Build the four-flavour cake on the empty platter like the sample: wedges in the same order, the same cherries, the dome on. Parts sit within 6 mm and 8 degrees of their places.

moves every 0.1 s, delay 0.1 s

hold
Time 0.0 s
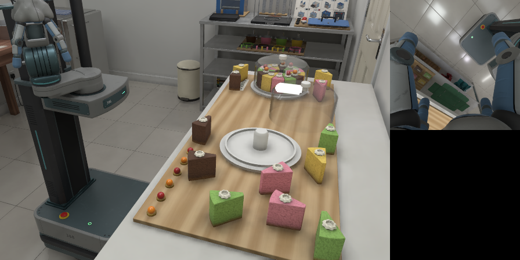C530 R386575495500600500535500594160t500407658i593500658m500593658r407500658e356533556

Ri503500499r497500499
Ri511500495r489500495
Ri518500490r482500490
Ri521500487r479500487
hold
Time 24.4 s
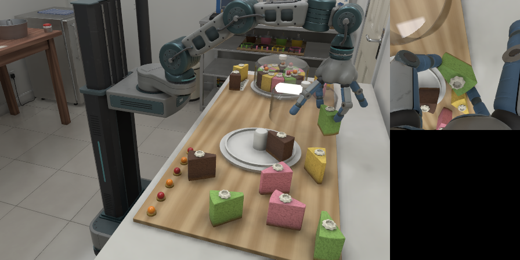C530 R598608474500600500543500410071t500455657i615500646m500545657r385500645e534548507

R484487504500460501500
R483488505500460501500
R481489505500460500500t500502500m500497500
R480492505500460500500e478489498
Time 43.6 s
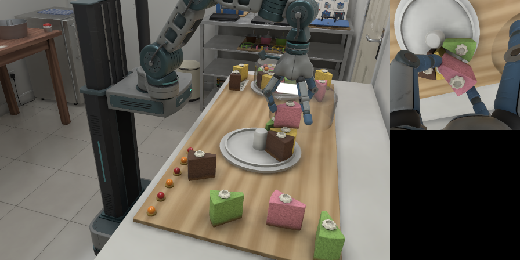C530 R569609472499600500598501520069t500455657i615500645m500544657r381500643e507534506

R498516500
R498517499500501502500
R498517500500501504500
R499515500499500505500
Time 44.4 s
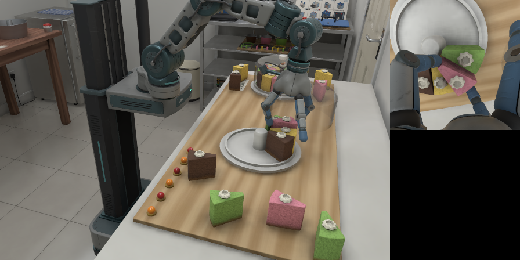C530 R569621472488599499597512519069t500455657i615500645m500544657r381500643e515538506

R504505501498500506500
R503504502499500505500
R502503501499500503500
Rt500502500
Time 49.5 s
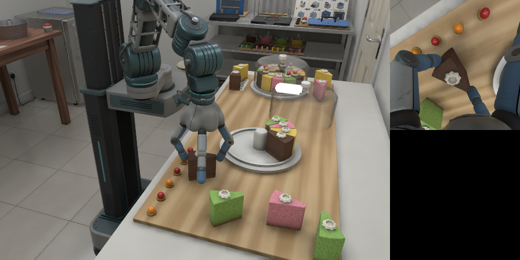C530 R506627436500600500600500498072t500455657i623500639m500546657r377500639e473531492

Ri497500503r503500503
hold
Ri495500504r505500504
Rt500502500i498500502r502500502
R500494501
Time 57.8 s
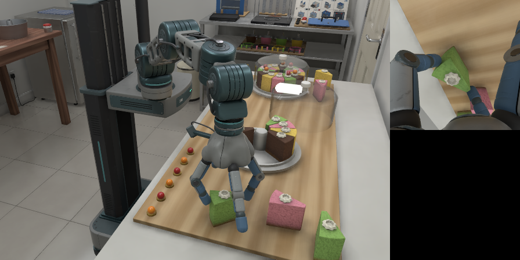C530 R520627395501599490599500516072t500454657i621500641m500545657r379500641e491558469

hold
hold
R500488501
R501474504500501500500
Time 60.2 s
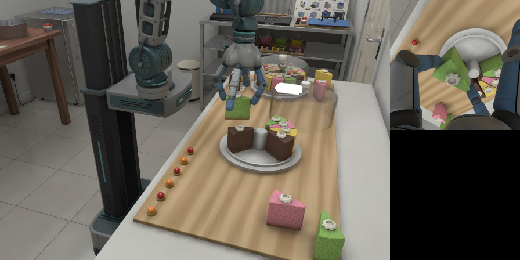C530 R534603476497599490595500468069t500456657i619500643m500544657r385500645e475523517

R504529498500500499500
R503530497499499498500
R501530498498499494500
R499527499497500491500
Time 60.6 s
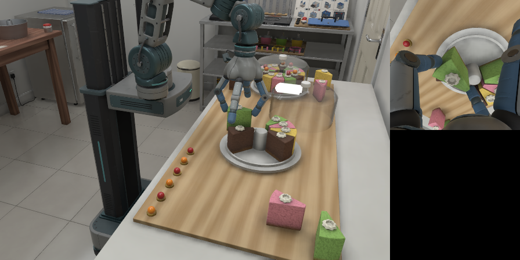C530 R535616475500599489595496469069t500456657i619500643m500544657r386500645e477524515

R495520500496500489500
R494513501496500489500
R495506502498500492500
R498501501t500501500
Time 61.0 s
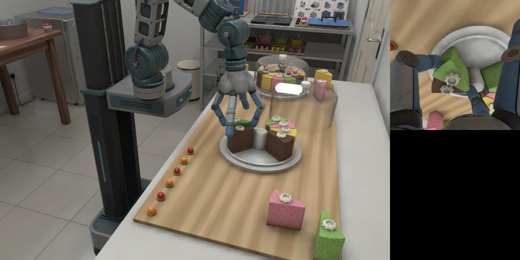C530 R534623475513598484593483469069t500456657i619500643m500544657r386500645e471523516

Rm500499500
Rt500499500m500501500
Rt500497500m500504500
Rt500494500m500506500
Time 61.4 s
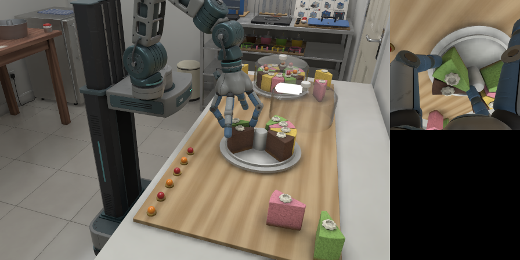C530 R534623475515598485593481469071t500455657i619500643m500545658r386500645e470523516

Rt500487500i502500498m500512500r495500497
Rt500489500i504500497r494500495
Ri504500496r493500494
Rr495500496
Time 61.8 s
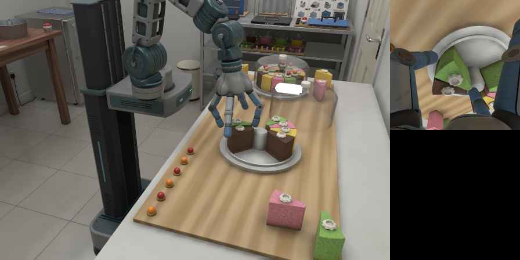C530 R534623475514598485593481469094t500443657i622500640m500556658r380500642e470523516

Ri502500498r496500497
hold
Ri501500499r499500499
hold
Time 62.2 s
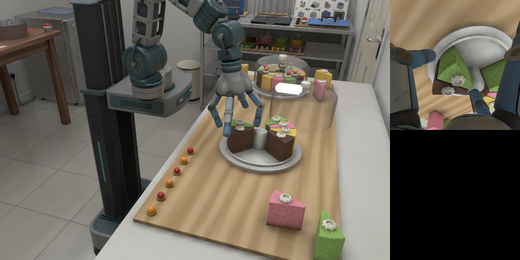C530 R534623475514598485593481469095t500443657i624500639m500557658r376500638e470523516

hold
R499493508t500488500m500512500
R499486518t500484500m500516500
R500485533500498501500
R502490546500496502500t500493500
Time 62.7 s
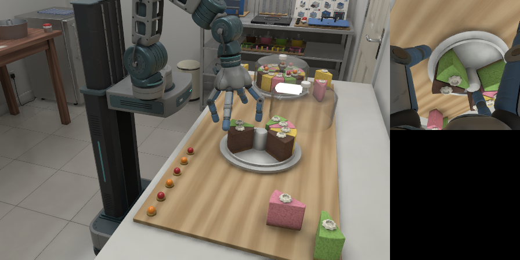C530 R533618485514598485594482471124t500428657i624500639m500571658r376500638e466522520

R503495557501493503500
R504498564501491503500
R504500567502490504500m500501500
R505501568502489504500
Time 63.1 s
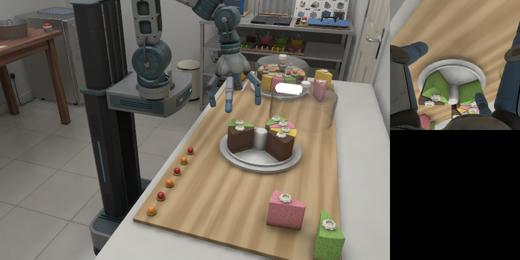C530 R534617507512598487597485481127t500426657i624500638m500573658r376500638e462522523

R505501568502488504500
R504501568503488504500
R504501568503487505500
R505500568503487505500
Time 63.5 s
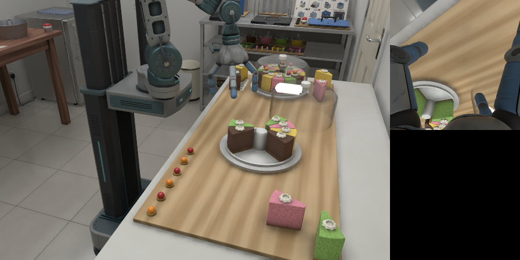C530 R536617535508599491600491497128t500426657i624500638m500573658r376500638e468522522

R505500568503487504500
R504500568503487504500
R505499568504487504500
R505498568504488504500
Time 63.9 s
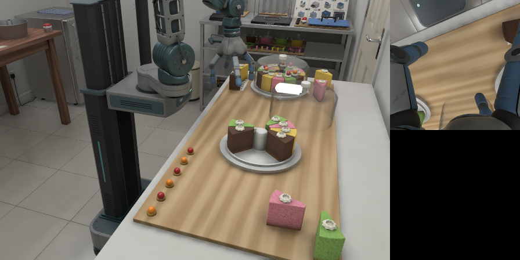C530 R537617563504600495599497515128t500426657i624500638m500573658r376500638e482522528

R505498567503489503500
R505499566503490502500
R504499562503492502500e527505534
R503500555503494501500
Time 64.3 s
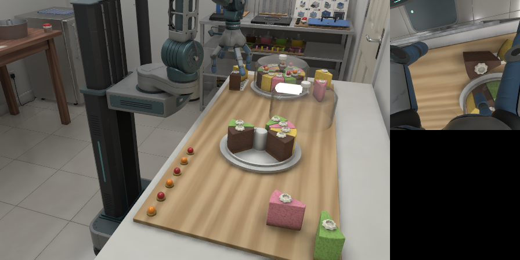C530 R539616594500600498596500530128t500426657i624500638m500573658r376500638e496522541

R502502542502496501500
R503503532
R502503517501499500500
R500501505
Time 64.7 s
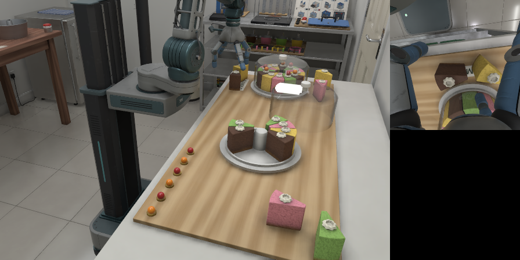C530 R539617605500600499595501532128t500426657i624500638m500573658r376500638e502524550

hold
hold
hold
R500510499
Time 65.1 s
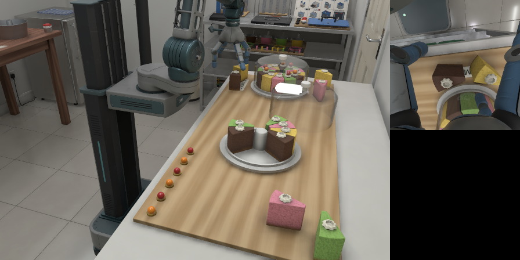C530 R539618605500600500595500533128t500426657i624500638m500573658r376500638e501524550

R500522499
R500530499
R500532499
R500529500
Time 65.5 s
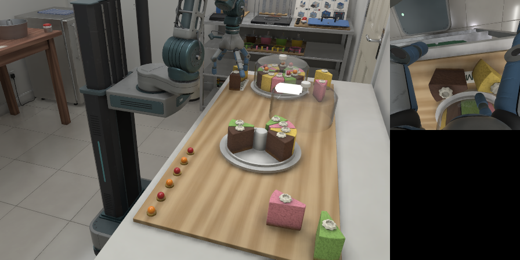C530 R539630604500600500595500533128t500426657i624500638m500573658r376500638e504526554

R500525500
R500515500
hold
hold
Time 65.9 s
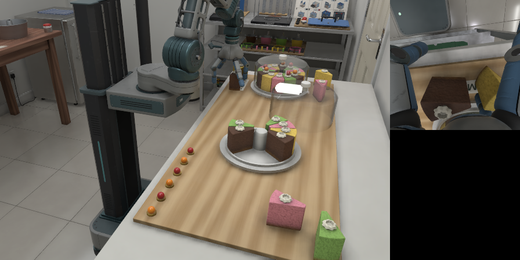C530 R539636604500600500595500533128t500426657i624500638m500573658r376500638e506527557

hold
hold
R494500502
R488500504
R484499505
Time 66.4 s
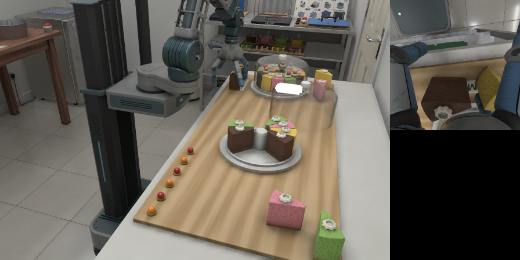C530 R537635605500600500595500533128t500426657i624500638m500573658r376500638e505527557

R484499505
R484500505
R487499505
R495493502
